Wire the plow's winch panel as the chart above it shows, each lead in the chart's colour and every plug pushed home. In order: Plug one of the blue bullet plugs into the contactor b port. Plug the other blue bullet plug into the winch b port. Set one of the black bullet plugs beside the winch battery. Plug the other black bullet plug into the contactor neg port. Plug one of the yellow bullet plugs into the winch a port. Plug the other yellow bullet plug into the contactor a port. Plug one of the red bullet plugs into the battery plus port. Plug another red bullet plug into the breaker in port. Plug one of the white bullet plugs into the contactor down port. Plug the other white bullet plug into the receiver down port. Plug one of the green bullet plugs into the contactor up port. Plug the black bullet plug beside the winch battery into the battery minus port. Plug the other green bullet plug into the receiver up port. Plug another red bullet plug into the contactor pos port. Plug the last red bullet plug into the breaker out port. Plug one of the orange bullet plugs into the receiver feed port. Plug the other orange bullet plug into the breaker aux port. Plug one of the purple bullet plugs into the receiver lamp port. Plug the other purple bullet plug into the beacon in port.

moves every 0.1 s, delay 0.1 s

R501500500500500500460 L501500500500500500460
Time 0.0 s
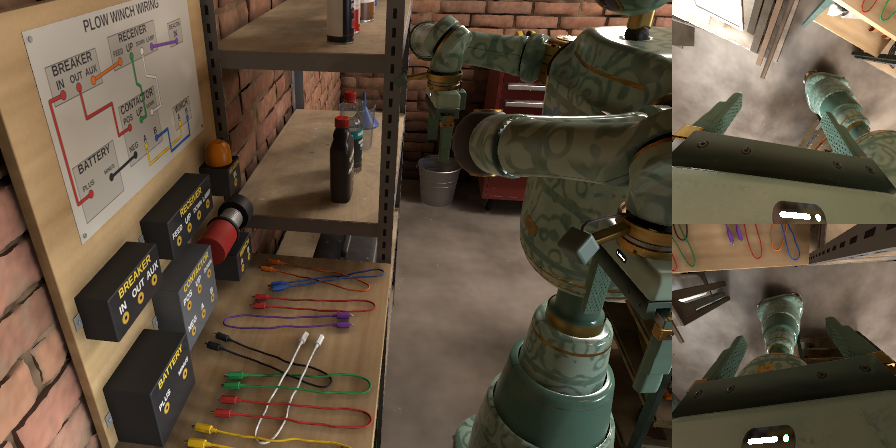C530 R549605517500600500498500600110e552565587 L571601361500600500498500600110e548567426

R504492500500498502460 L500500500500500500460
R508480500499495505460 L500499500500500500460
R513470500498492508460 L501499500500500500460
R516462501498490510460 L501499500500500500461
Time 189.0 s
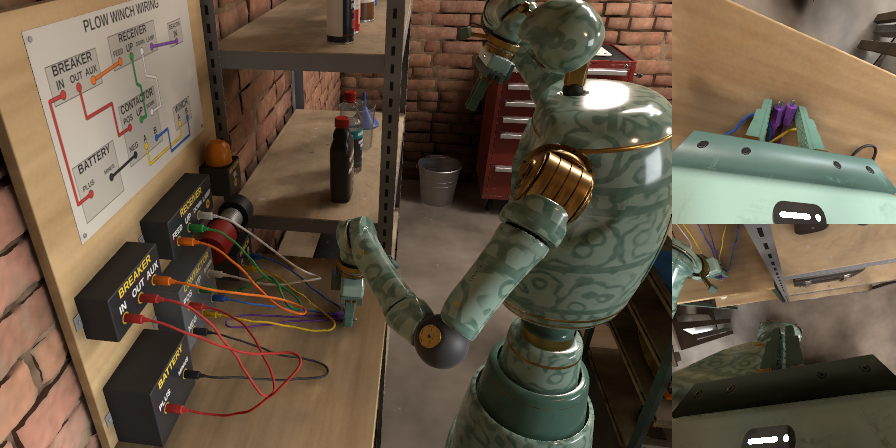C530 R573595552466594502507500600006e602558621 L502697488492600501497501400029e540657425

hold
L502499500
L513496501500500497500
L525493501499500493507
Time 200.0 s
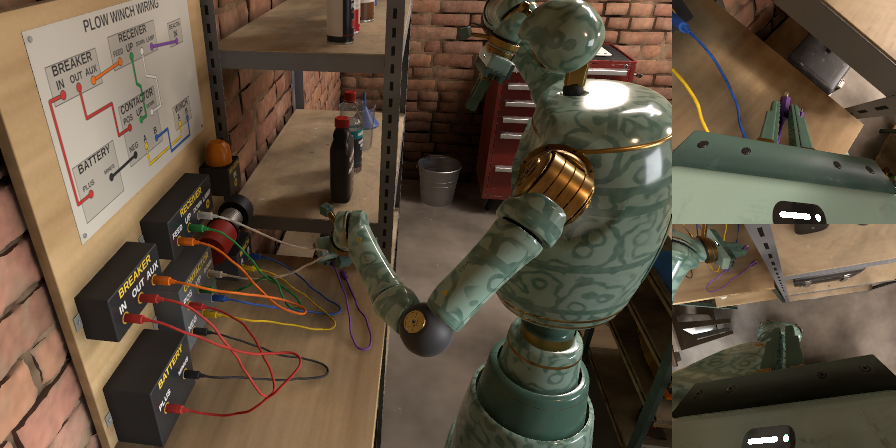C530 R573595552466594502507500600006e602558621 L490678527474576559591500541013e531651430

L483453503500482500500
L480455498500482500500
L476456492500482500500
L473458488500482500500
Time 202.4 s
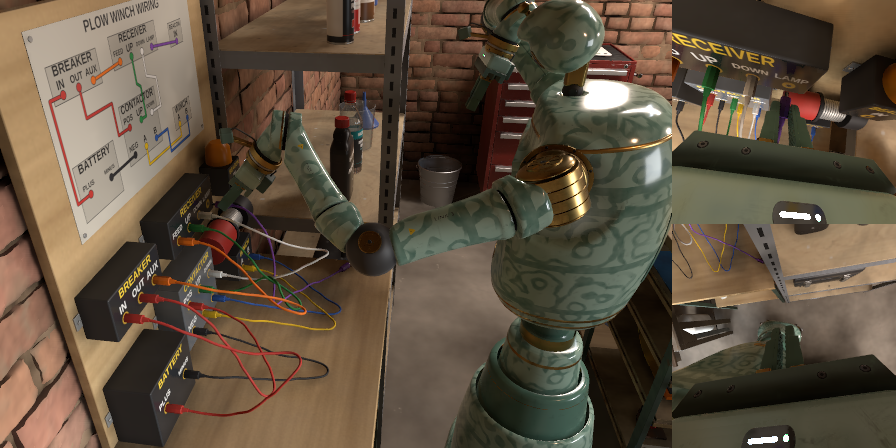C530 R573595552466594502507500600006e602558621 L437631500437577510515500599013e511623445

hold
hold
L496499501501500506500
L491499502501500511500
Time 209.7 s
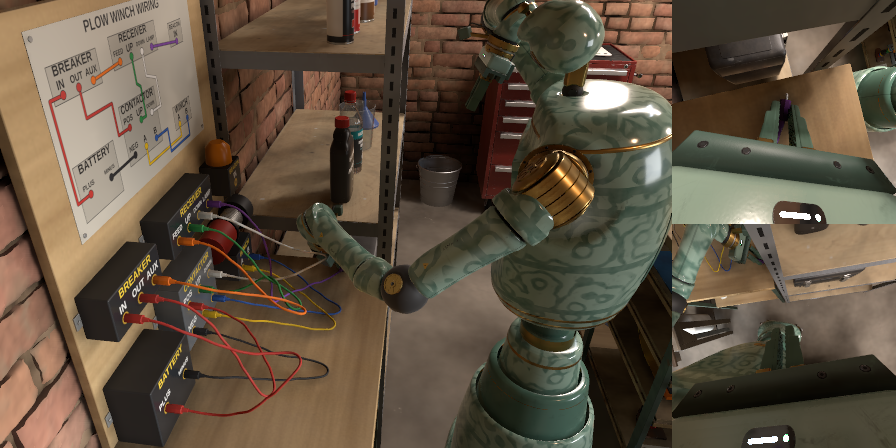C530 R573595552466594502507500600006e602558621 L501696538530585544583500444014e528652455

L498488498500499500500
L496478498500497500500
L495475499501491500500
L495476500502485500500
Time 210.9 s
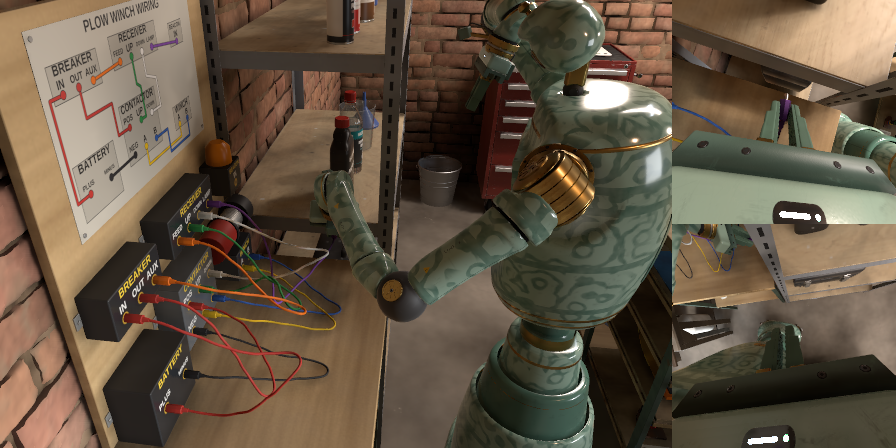C530 R573595552466594502507500600006e602558621 L493667537494583556600503506014e525648445

L487480500502482501500
L486481499502482500500
L485481499501482500500
L484482499501483501500
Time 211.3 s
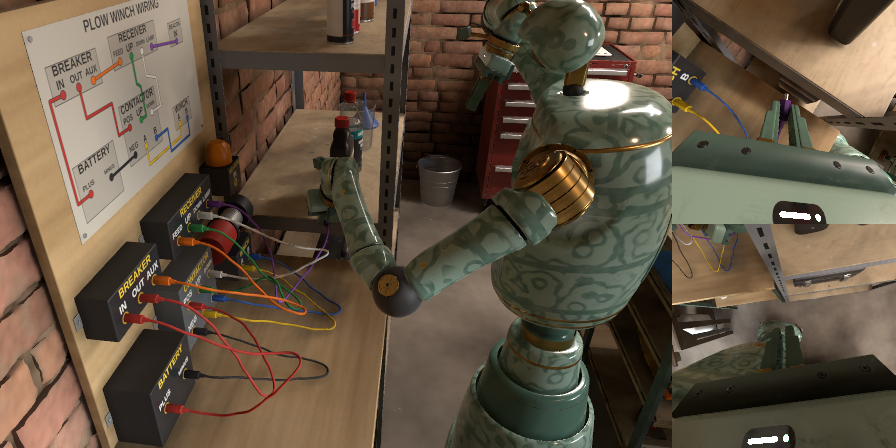C530 R573595552466594502507500600006e602558621 L487660537480582554595503530014e523645446

L482482499502482501500
L482483498501482501500
L482482498501482501500
L482482498501482501500e495494512
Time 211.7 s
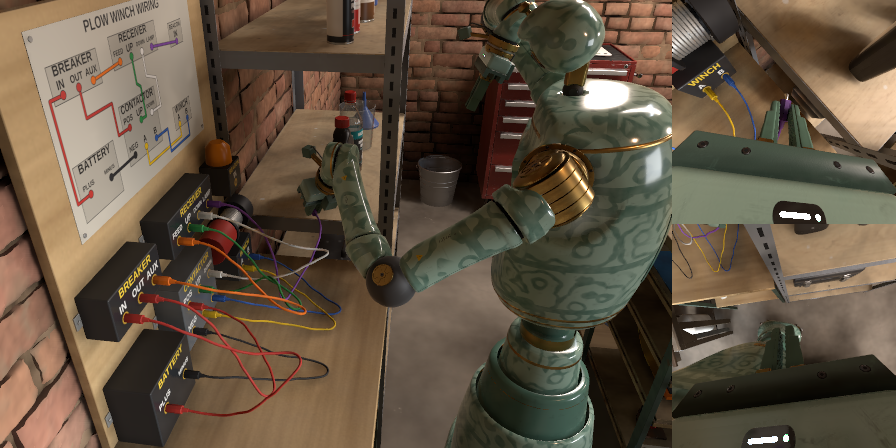C530 R573595552466594502507500600006e602558621 L479652536465580548584503555013e520641449

L483483498501482501500
L482483497502482501500
L483483497502482501500
L483482497501482501500
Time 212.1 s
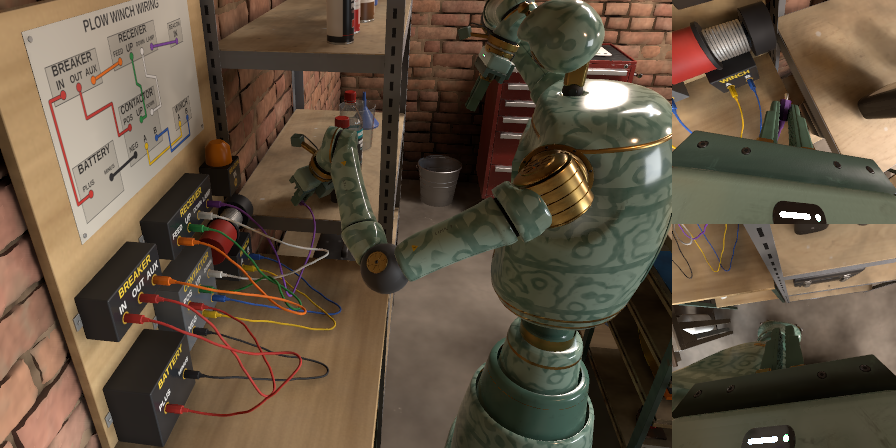C530 R573595552466594502507500600006e602558621 L470644535451579537563502578013e518638454

L482482497501482501500
L483483498501482501500
L483482497501482501500
L483482497502482501500
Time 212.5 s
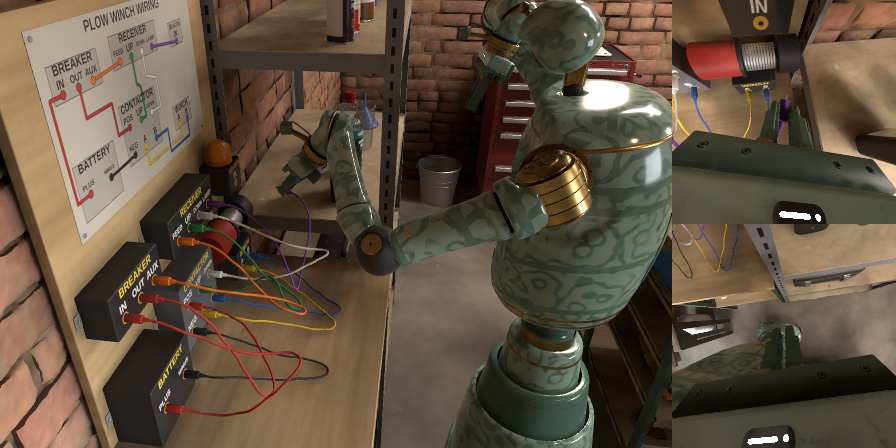C530 R573595552466594502507500600006e602558621 L462636534442578523539501592013e515632462

L483484497502482501500
L483487497501483501500
L480492498500487501500
L476498501500492501500
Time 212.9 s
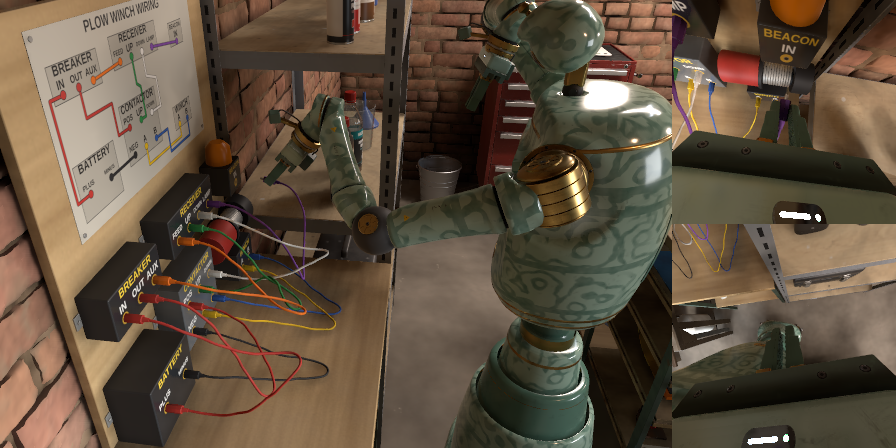C530 R573595552466594502507500600006e602558621 L455632533437577511518501598013e514626470

L475503502
L479507502
L488505501
L496501501
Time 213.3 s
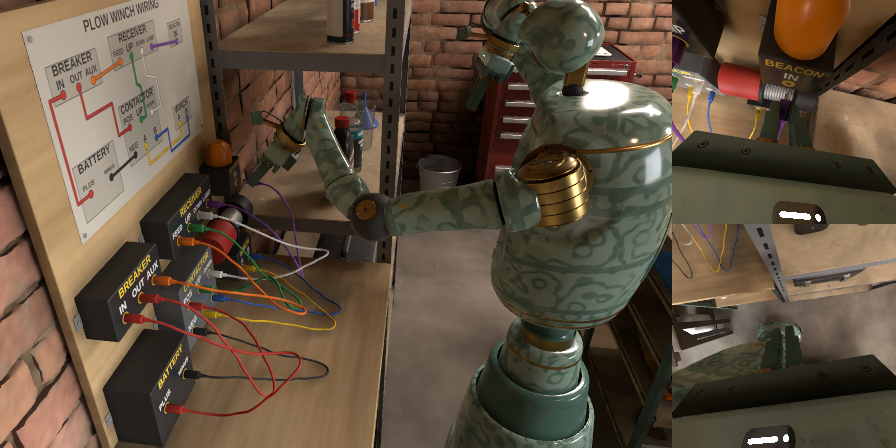C530 R573595552466594502507500600006e602558621 L446634534437577509515501599013e514622472

hold
hold
hold
hold
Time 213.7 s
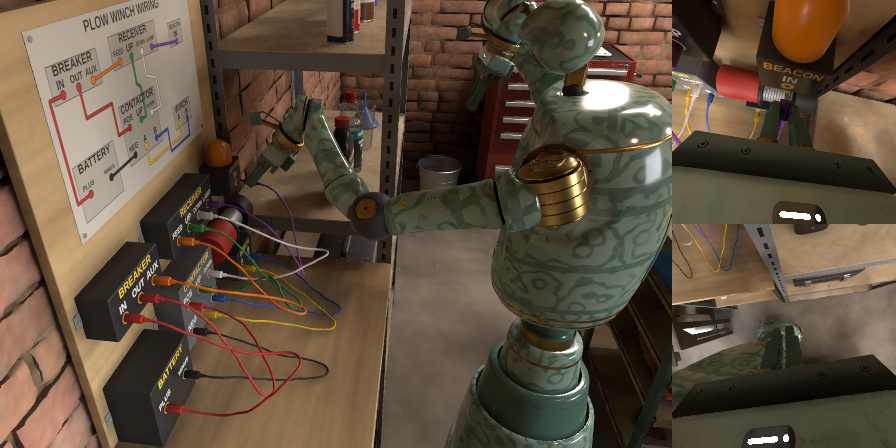C530 R573595552466594502507500600006e602558621 L445634534437577510516501599013e514622472

hold
hold
hold
hold
hold
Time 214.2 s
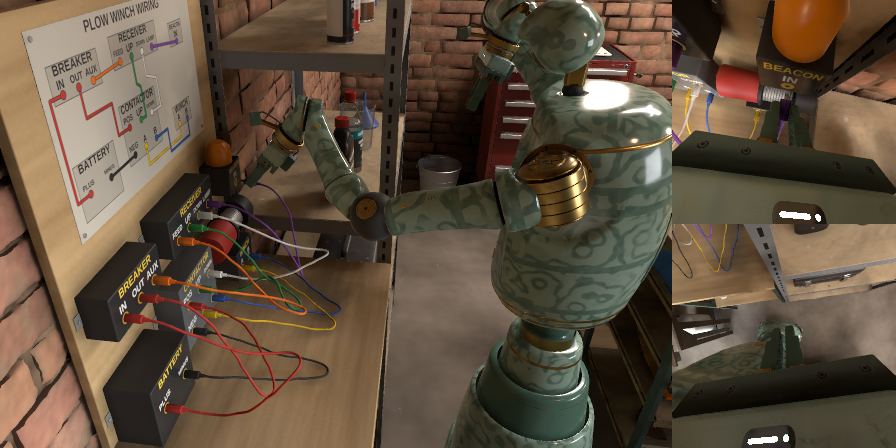C530 R573595552466594502507500600006e602558621 L445634534437577510516500599013e514622472

hold
L497500500500499493500
L494501501499499487500
L494500502499500491500
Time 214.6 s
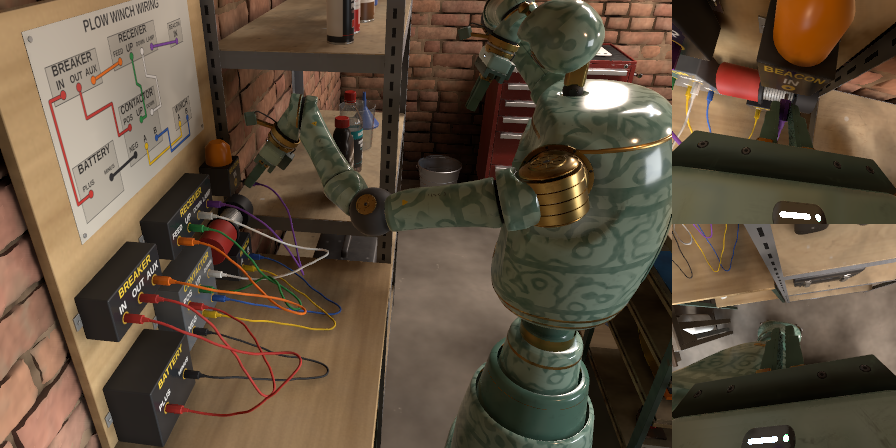C530 R573595552466594502507500600006e602558621 L444635535444583509515500599013e513617476

L493499501
L492499500
L492498501
L491498501
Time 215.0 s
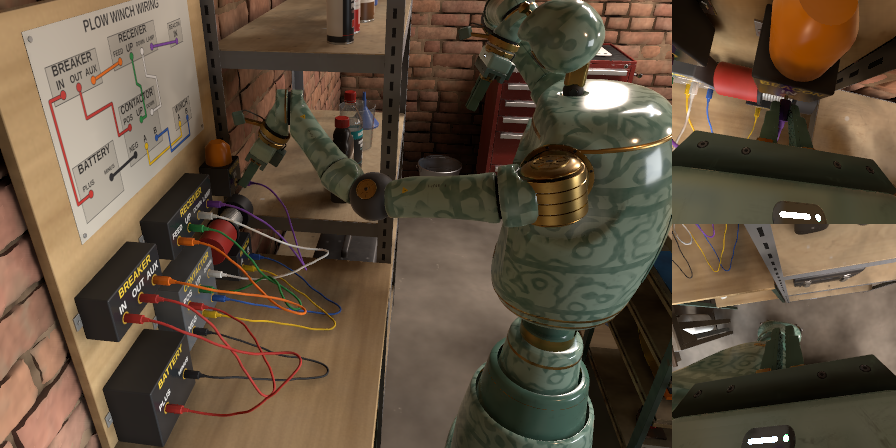C530 R573595552465594502507500600006e602558621 L441635535447585508515500599014e514614478

L489499501
L491499501
hold
hold
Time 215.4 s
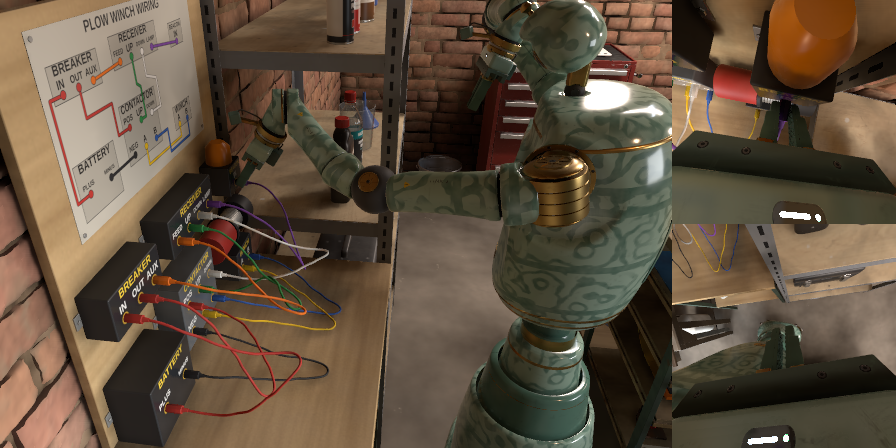C530 R574595552465594502507500600006e602558621 L440635535448585508515500599013e514612480

L497499500
L501499500
L502499500
L501499500500500501510
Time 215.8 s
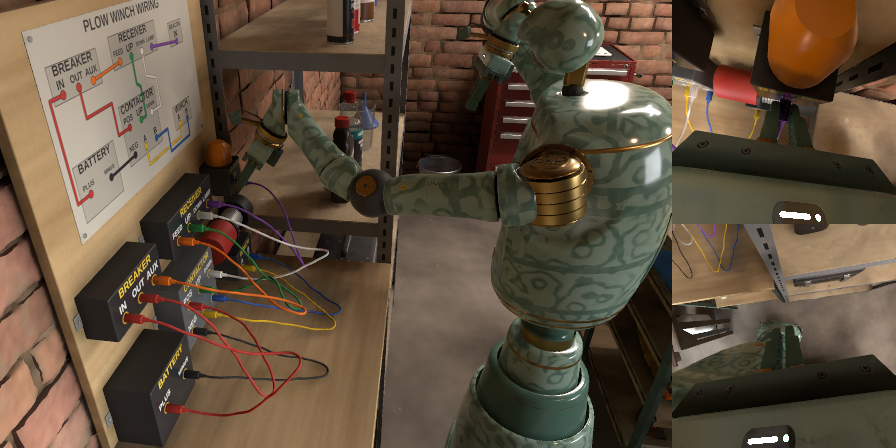C530 R573595552466594502507500600006e602558621 L440635535447584508515500599013e513613478

hold
hold
hold
L502498499
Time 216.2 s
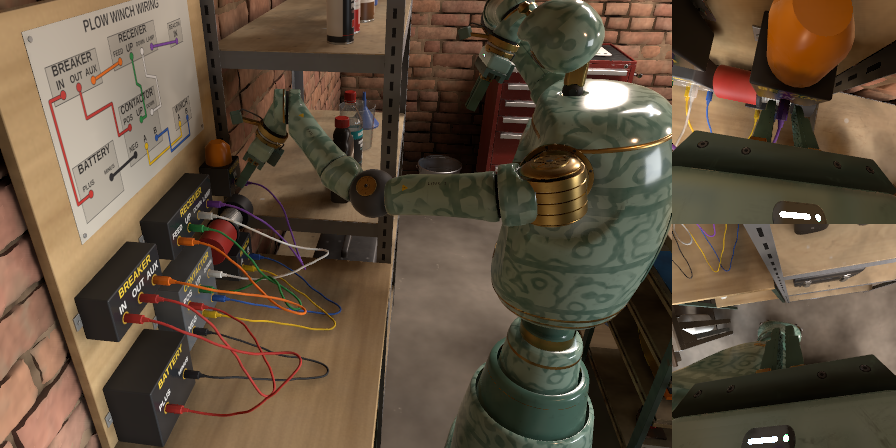C530 R573595552466594502507500600006e602558621 L440635535447584508515500599023e513613479

L509493498
L517488498500500499500
L521486497
R501500500500500500540 L525487496500500499540
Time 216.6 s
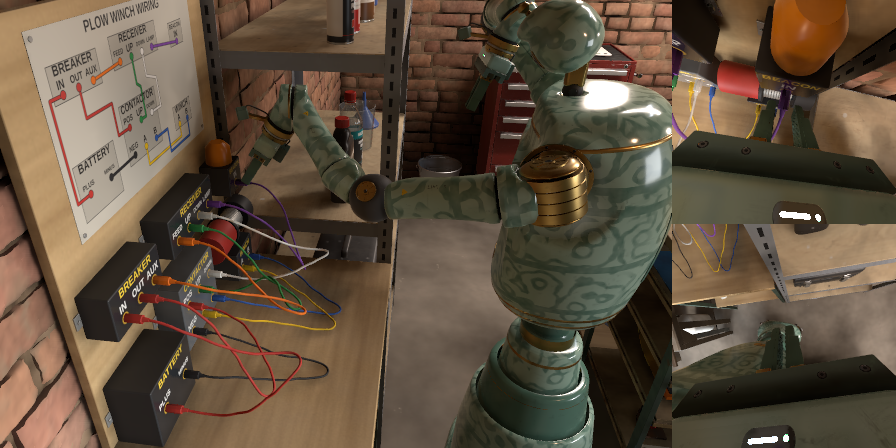C530 R573595552466594502507500600006e602558621 L446630534447584508515500599023e513616477

R501500500500500500540 L531490495500500499540e501512493
R500499499500500500540 L537493494499500499529e502515493
R500499499500500500526 L541496493e503518494
L540498494500500500500e499510487
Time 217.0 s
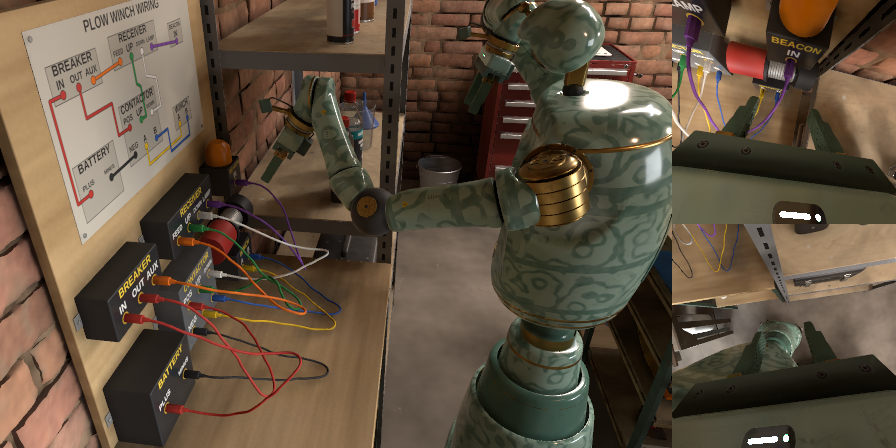C530 R573595552466594502507500600070e602558621 L462627532448585508516500599070e514623474

L533500496e494497481
L524501496e492488482
L513501497e495491489
L505500499e498496497
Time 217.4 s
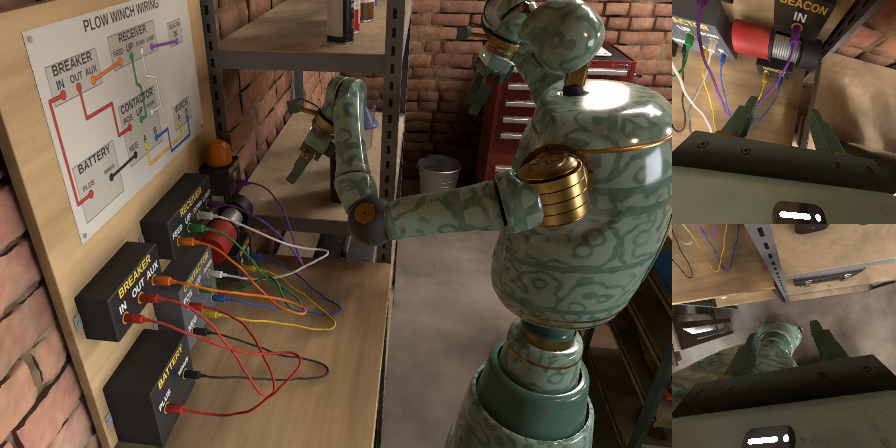C530 R573595552466594502507500600070e602558621 L473627530447584508515500599070e512621466

hold
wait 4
R501499499
hold
hold
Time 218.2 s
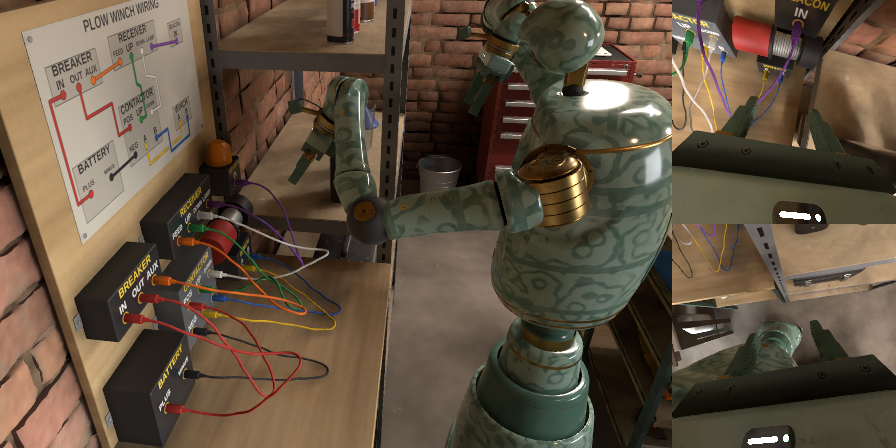C530 R573595552466594502507500600070e602558621 L473627530448585508515500599070e512621466

R501500500
hold
hold
hold
